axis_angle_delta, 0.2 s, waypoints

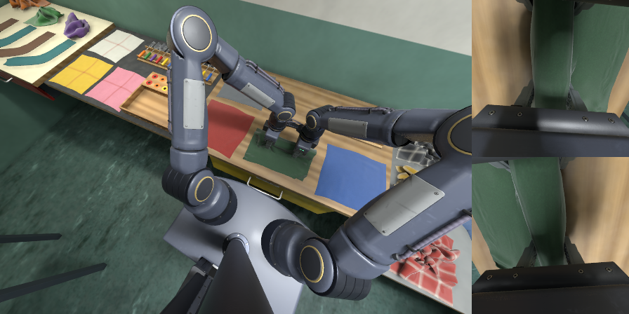R 422 -46 836, 0 0 -100, 100 7 0, 45. L 408 73 836, 0 0 -100, -100 -6 0, 51. Base. Head 30 66. Camera 25 30 1464, 35 20 -92, 50 -87 0

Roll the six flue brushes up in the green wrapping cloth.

right position: 0.6 0.1 0.0; rotation: 0.35 -0.25 0.90 0.4; gripper: 4.0
left position: 0.5 0.0 0.0; rotation: -0.30 0.19 -0.93 1.1; gripper: 4.7
base: 0.0 0.0 0.0
